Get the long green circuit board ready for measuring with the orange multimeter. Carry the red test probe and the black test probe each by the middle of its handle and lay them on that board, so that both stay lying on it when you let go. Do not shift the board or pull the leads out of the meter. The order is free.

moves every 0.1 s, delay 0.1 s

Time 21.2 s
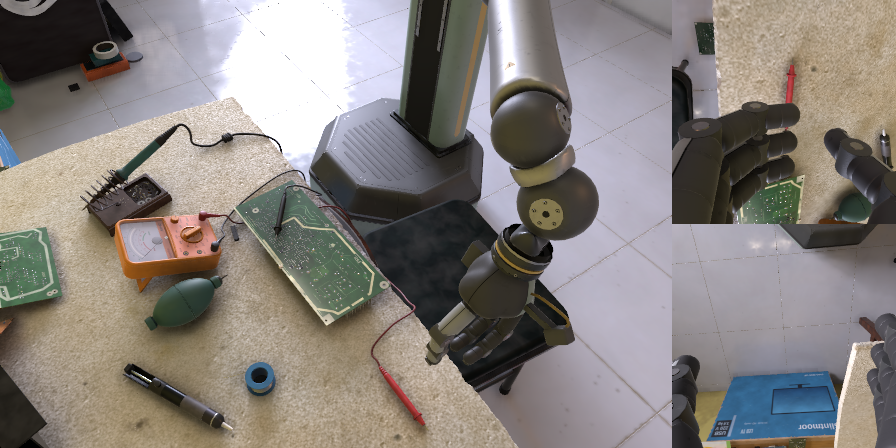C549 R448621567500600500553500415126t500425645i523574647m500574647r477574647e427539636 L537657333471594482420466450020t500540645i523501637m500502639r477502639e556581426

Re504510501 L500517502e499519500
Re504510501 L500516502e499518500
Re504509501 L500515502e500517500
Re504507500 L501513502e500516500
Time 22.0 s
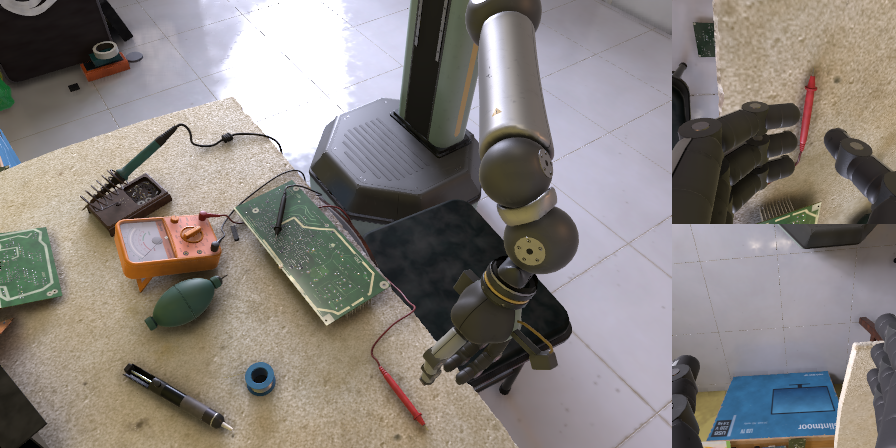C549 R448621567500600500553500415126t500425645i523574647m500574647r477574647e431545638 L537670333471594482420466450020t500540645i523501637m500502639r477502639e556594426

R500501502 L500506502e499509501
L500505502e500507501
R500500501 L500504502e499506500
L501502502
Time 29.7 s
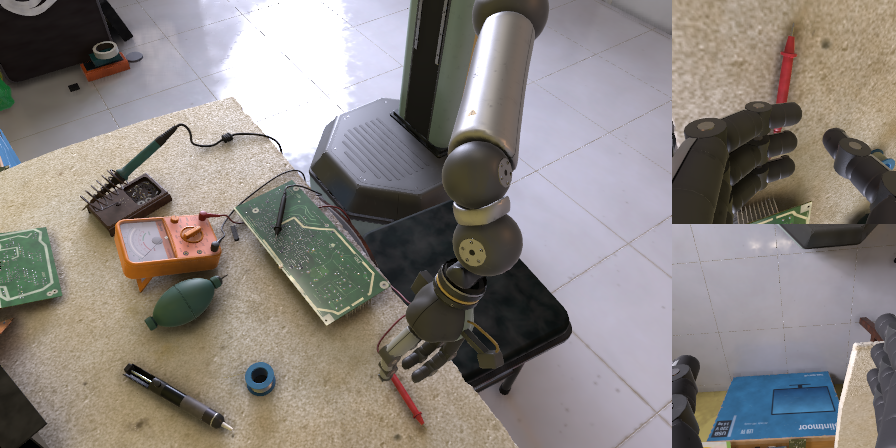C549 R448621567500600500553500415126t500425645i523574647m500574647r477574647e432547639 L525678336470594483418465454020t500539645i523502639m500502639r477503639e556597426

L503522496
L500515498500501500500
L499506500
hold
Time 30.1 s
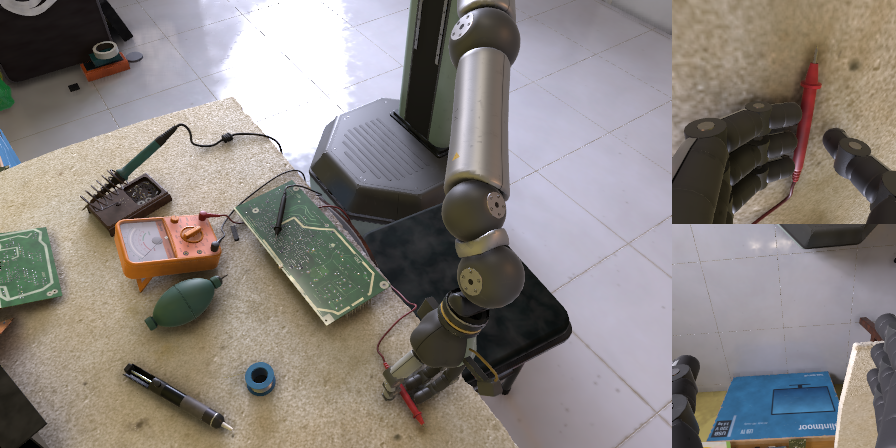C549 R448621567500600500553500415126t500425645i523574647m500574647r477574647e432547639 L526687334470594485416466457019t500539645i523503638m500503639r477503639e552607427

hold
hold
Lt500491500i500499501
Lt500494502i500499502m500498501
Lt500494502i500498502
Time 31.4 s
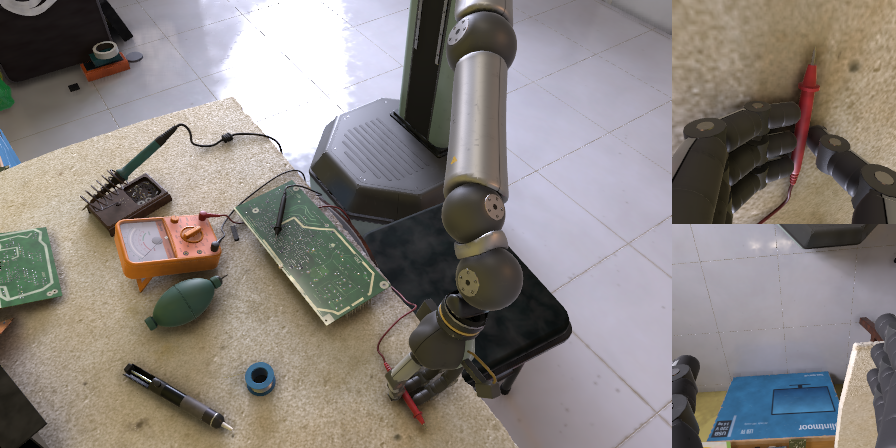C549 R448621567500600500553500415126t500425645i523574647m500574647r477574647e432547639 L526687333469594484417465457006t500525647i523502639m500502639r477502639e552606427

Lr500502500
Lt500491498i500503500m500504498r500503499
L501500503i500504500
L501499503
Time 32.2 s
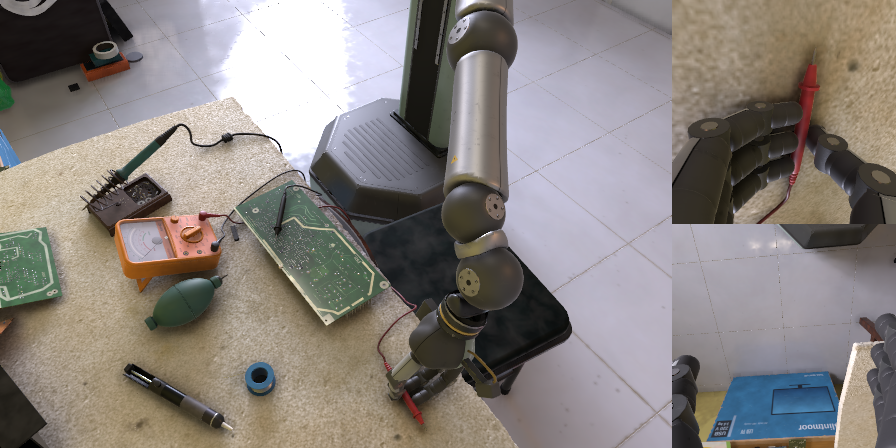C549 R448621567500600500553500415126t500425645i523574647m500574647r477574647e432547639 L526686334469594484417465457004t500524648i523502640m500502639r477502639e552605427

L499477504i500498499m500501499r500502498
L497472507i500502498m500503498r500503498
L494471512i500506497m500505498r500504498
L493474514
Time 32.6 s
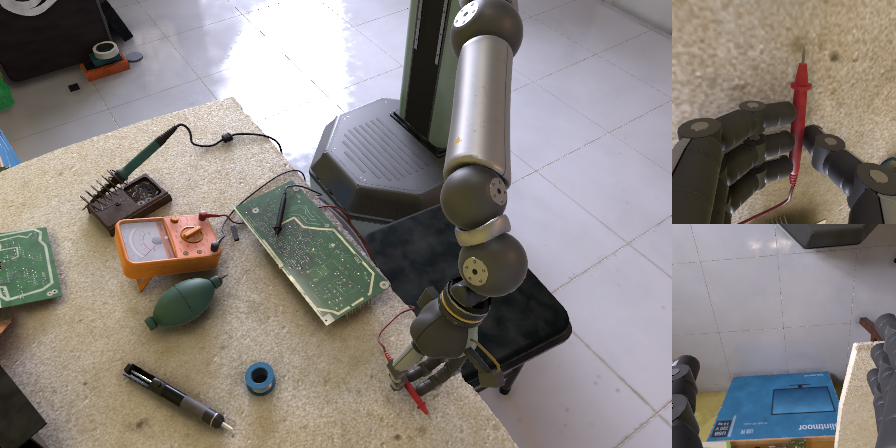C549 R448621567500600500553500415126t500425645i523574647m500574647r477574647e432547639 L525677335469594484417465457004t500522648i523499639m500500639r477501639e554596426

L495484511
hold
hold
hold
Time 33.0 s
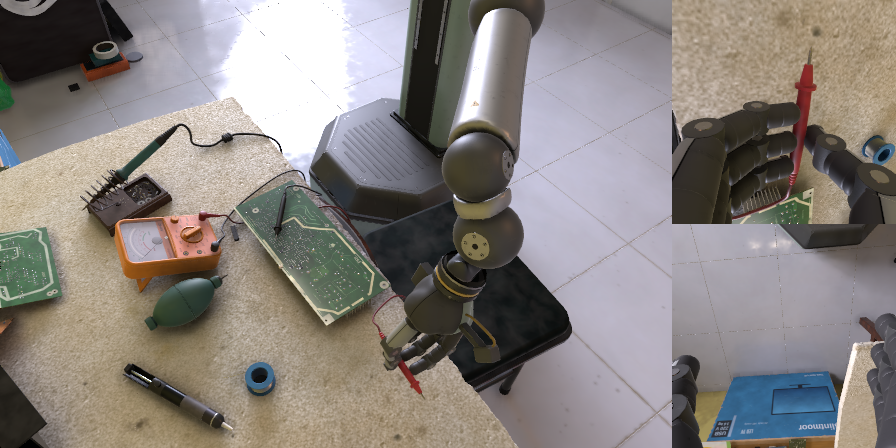C549 R448621567500600500553500415126t500425645i523574647m500574647r477574647e432547639 L523672338470594484416466457003t500523648i523501638m500502639r477502639e557592425

L501498502
hold
L496496508500506500500
L489494519500515500500
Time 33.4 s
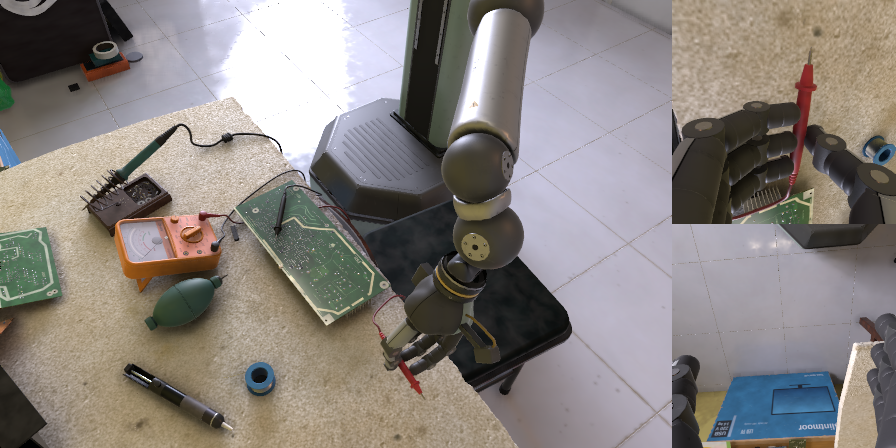C549 R448621567500600500553500415126t500425645i523574647m500574647r477574647e432547639 L523672339469594485415466460003t500523648i523502638m500502639r477502639e557591425

L485492526499523500500
L483490529499528500500
L482491529500532500500
L482493528500533500500
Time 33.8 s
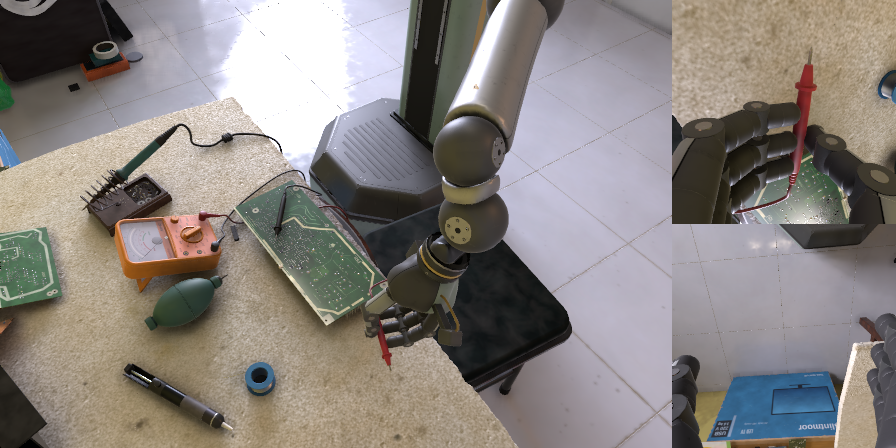C549 R448621567500600500553500415126t500425645i523574647m500574647r477574647e432547639 L516669350466594498406466496003t500523648i523502638m500502639r477502639e561586425

L483495527500532500500
L484497527500532500500
L483498528500533500500
L482500529500532500500
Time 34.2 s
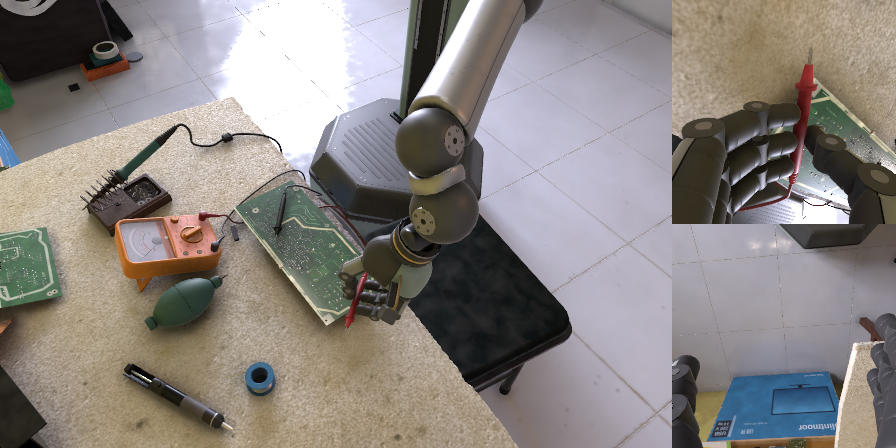C549 R448621567500600500553500415126t500425645i523574647m500574647r477574647e432547639 L508668362470594514415466541003t500523648i523502638m500502639r477502639e553583426

L481503530500531500500
L480508532500530500500e476502504
L482515528500522500500e481508503
L487521521501510500500
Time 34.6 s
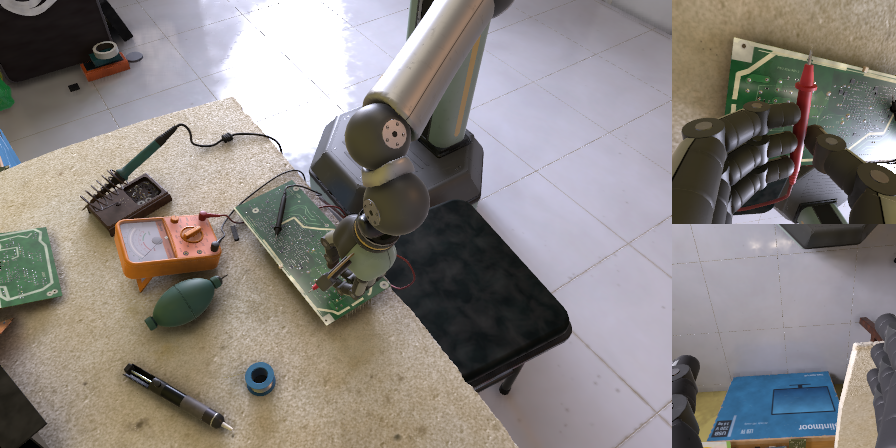C549 R448621567500600500553500415126t500425645i523574647m500574647r477574647e432547639 L500672375478594526439466572003t500523648i523502638m500502639r477502639e546582428

L494521512
L498516506
L500509503
L500502502
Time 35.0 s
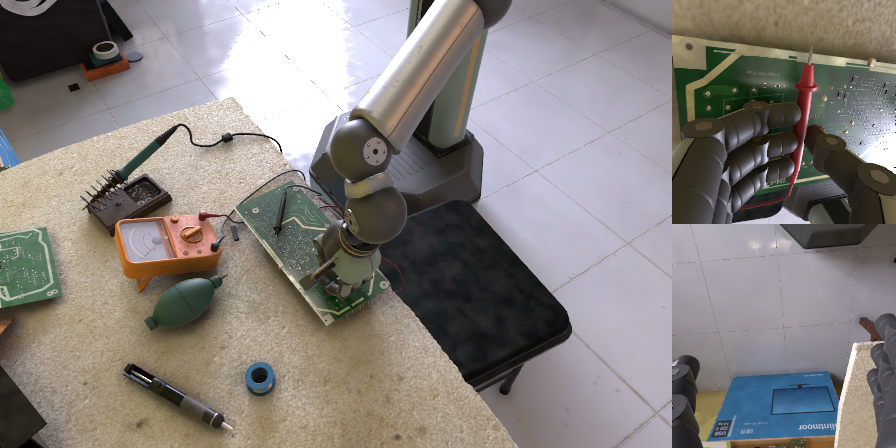C549 R448621567500600500553500415126t500425645i523574647m500574647r477574647e432547639 L499680378479594527440466572004t500523648i523502638m500502639r477502639e546586427

L500499501499500501500i500501500m500501500r500501500
Li500502501r500501501
Li500504500
Li500504500m500503500r500503500
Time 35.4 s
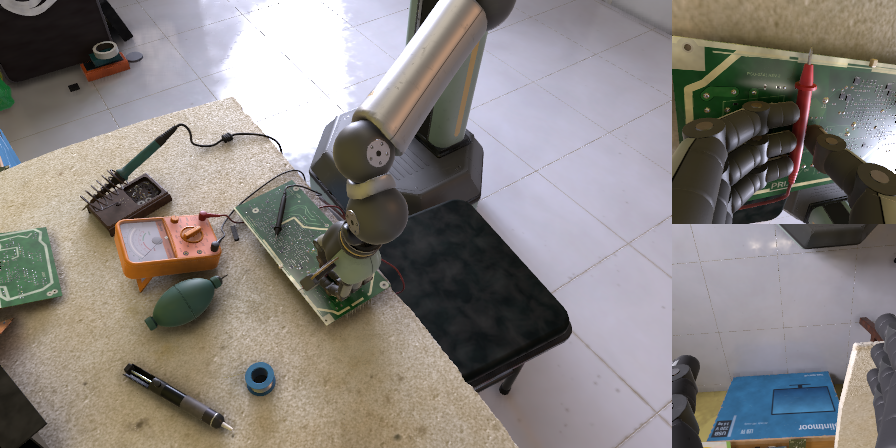C549 R448621567500600500553500415126t500425645i523574647m500574647r477574647e432547639 L498680378478594527441465573004t500523648i523501640m500501640r477501640e547586427

Li500505498m500504499r500504498
L500501501i500505497m500505498r500505497
L500502502i500504497m500505497
Li500500499m500500499r500500499
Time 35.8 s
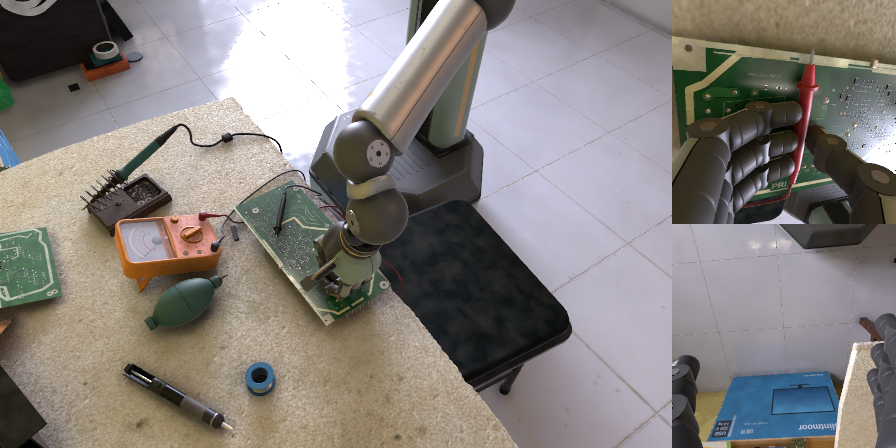C549 R448621567500600500553500415126t500425645i523574647m500574647r477574647e432547639 L498680378478594526441465573003t500524648i523503640m500503640r477503639e547586427

Li500499499
Li500499499m500499499r500500499
hold
L501502501i500502498m500502498r500503498
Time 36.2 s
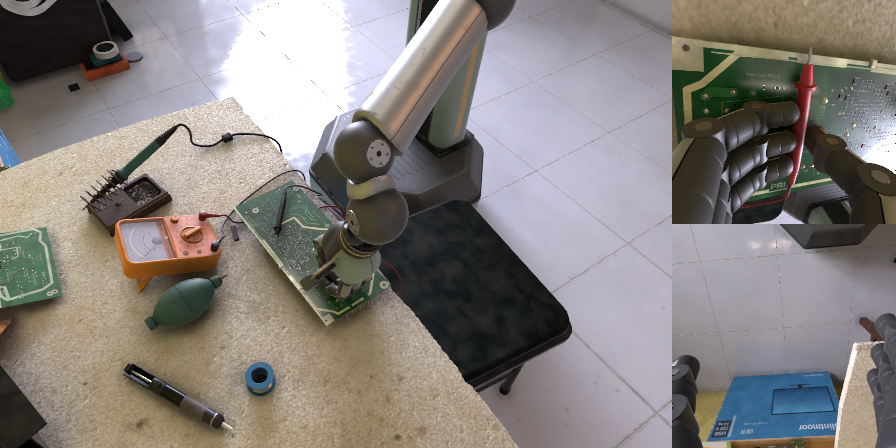C549 R448621567500600500553500415126t500425645i523574647m500574647r477574647e432547639 L498680378478594527441465573005t500523648i523500639m500501639r477501639e547586427

Lt500508499i500504498m500504498r500504498
Lt500509500i500505499m500505499r500505499
Lt500509500i500504500
Lt500510500i500502501m500502501r500502501
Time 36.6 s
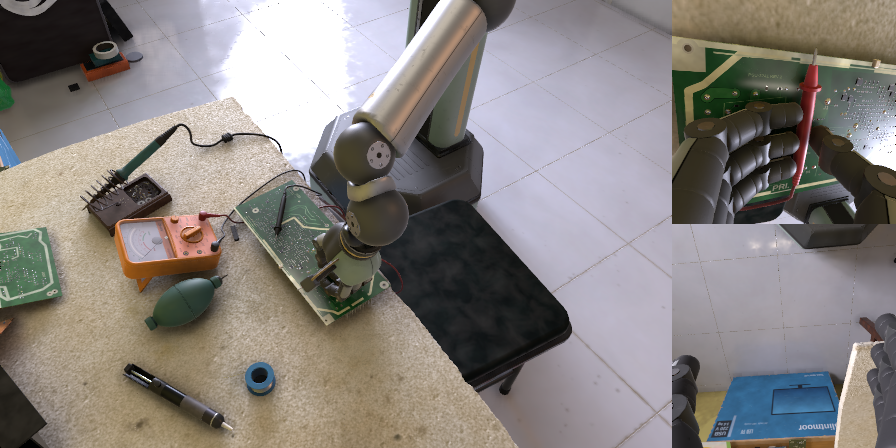C549 R448621567500600500553500415126t500425645i523574647m500574647r477574647e432547639 L498680378478594527441465573007t500530647i523504638m500505638r477505638e547586427

Lt500511500i500499501m500499501r500499501
Lt500512500i500497501m500496502r500497501
Lt500510499i500496500m500496501r500496500
Lt500507499m500496500
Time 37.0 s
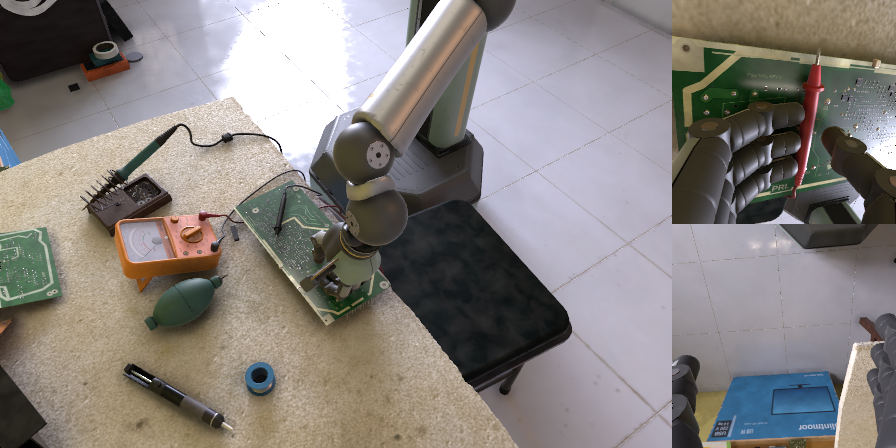C549 R448621567500600500553500415126t500425645i523574647m500574647r477574647e432547639 L498680378478594526441466573020t500542647i523503639m500504639r477504638e547586427

Li500496500m500496500r500496500
Li500496501m500496501r500496501
Li500497502m500496502r500496502
Li500500501m500498502r500498502
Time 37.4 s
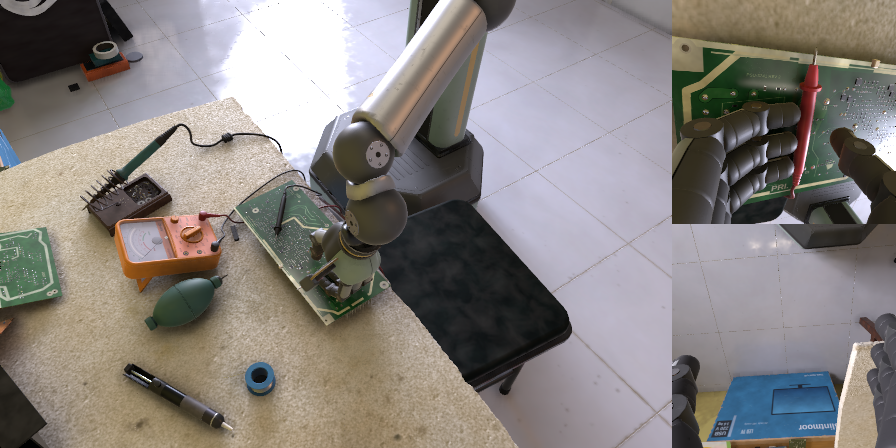C549 R448621567500600500553500415126t500425645i523574647m500574647r477574647e432547639 L498680378478594526441466573026t500545646i523501638m500501638r477501638e547586427

hold
L501499501
L501491501t500499500i500502501m500502501r500502501
L501482502m500503500r500503500
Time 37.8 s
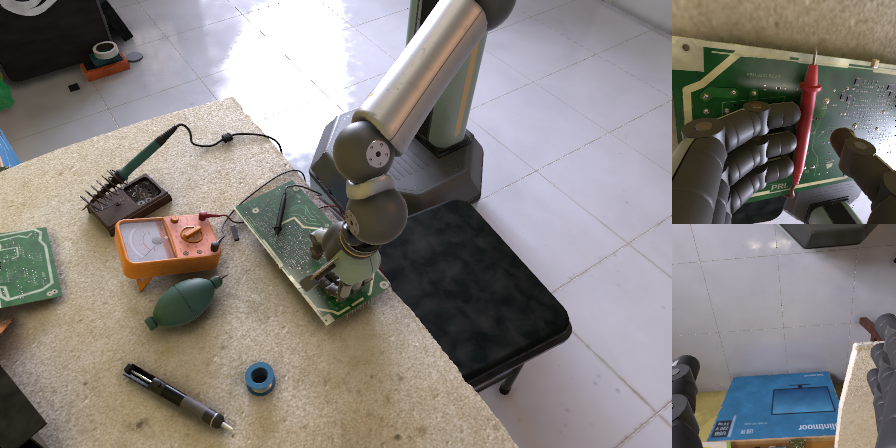C549 R448621567500600500553500415126t500425645i523574647m500574647r477574647e432547639 L499679378478594526440466573027t500545646i523502639m500501639r477501639e547585427

L502471505t500498500i500501500m500502500r500502500
L506464511t500496499
L510460521t500496499m500499500r500499500
L514460529501500500500t500496499
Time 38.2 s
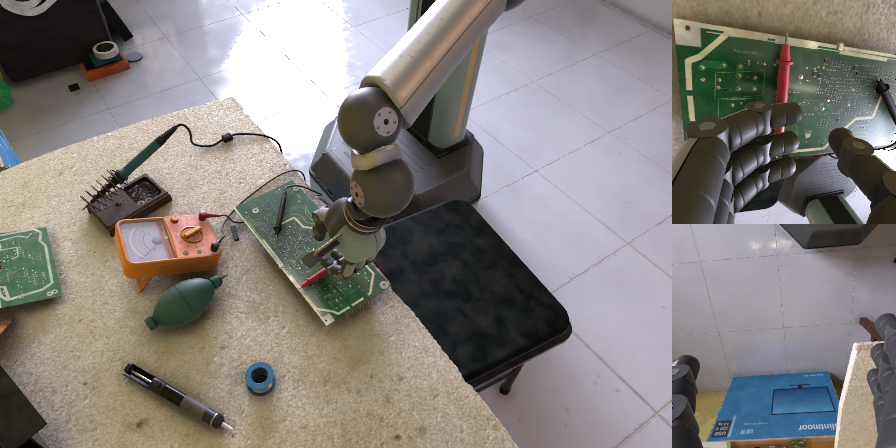C549 R448621567500600500553500415126t500425645i523574647m500574647r477574647e432547639 L501666382478594526440466573022t500542646i523503639m500503639r477503639e557575427

L516463533
L516469533
L513477528
L510483521
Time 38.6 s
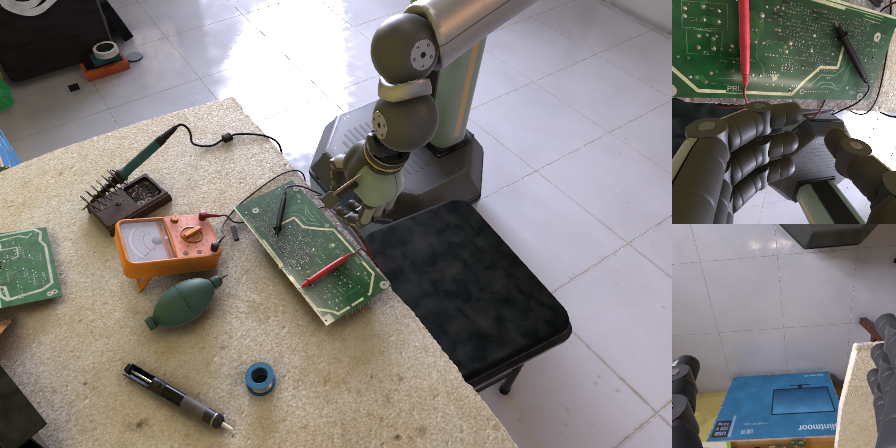C549 R448621567500600500553500415126t500425645i523574647m500574647r477574647e432547639 L507652395477594526440465572020t500540645i523503639m500502639r477503639e576570428

L505490512
hold
hold
hold
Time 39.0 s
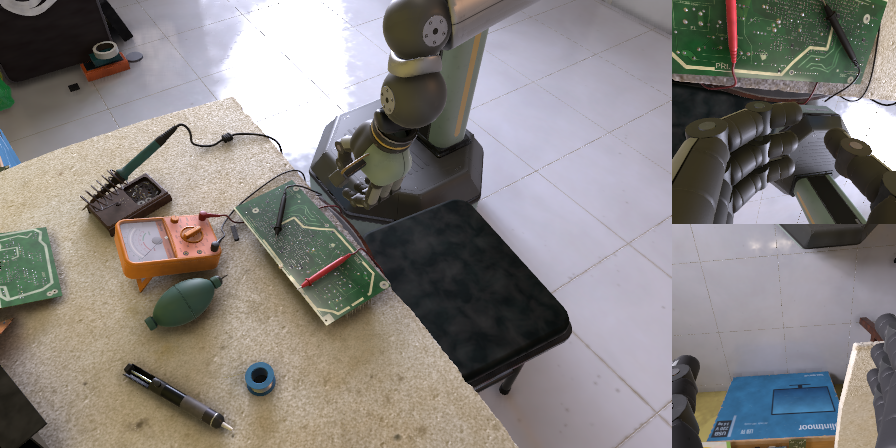C549 R448621567500600500553500415126t500425645i523574647m500574647r477574647e432547639 L508650398478594527440465572020t500540645i523503639m500502639r477502639e579570428

L501499501
hold
hold
hold
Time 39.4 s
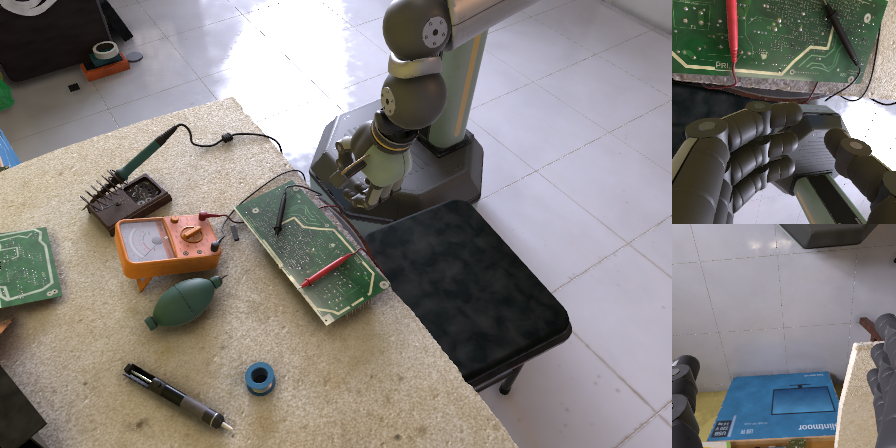C549 R448621567500600500553500415126t500425645i523574647m500574647r477574647e432547639 L508650398478594527440465572020t500540645i523503639m500502639r477502639e579570428

hold
L501499501
hold
hold
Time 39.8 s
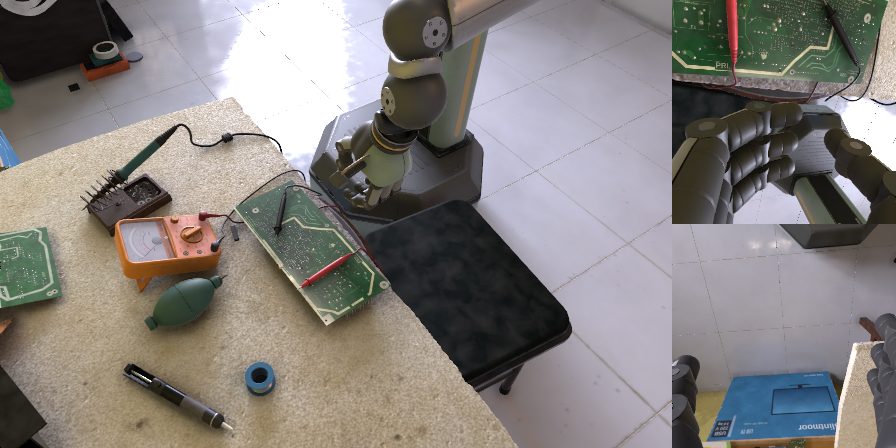C549 R448621567500600500553500415126t500425645i523574647m500574647r477574647e432547639 L509650398478594527440465572020t500540645i523503639m500502639r477502639e579570428

done
